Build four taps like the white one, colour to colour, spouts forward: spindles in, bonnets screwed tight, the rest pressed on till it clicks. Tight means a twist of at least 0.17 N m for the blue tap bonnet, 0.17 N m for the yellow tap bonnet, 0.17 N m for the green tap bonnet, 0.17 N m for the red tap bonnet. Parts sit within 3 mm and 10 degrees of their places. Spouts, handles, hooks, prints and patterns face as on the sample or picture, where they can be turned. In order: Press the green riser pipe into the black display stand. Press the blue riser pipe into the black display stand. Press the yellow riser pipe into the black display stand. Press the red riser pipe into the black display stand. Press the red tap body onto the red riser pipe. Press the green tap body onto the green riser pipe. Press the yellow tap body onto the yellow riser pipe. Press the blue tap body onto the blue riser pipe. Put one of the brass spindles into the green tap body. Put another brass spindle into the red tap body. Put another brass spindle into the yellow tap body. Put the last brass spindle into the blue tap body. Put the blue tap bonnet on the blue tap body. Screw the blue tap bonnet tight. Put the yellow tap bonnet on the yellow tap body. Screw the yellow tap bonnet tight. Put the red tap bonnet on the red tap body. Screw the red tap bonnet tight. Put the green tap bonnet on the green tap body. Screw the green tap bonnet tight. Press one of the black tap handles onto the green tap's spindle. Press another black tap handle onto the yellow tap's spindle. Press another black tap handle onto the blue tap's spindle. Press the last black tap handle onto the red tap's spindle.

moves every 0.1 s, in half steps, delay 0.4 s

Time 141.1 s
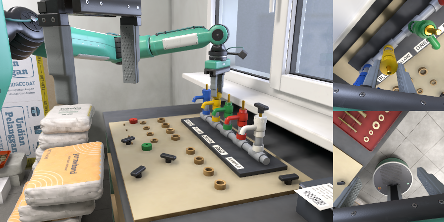C517 R480519331500600499459499409110e415474264 L543562508500600500430500429033e453520528

L496498498500616500500e502492500
L496498498500616500500
L496498498500616500500
L496498498500616500500
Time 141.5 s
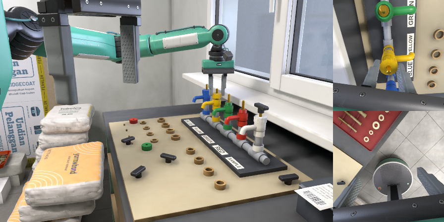C517 R480519331500600499459499409110e415474264 L544562508500600500400500509033e453519528

L496498498500616502500
L496498498500604500500
L496498498500562500500
hold
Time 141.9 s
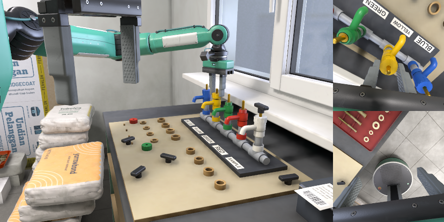C517 R480519331500600499459499409110e415474264 L544562508501600500444500583033e453516529

hold
L496498500500500500510
hold
hold
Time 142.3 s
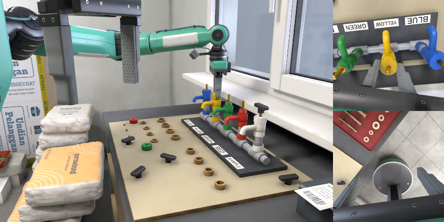C517 R480519331500600499459499409110e415474264 L544562507501600500502500600033e453516529

L496496500502468500500
L496496500502422500500
L496498500500392500500
L496498500500384500500
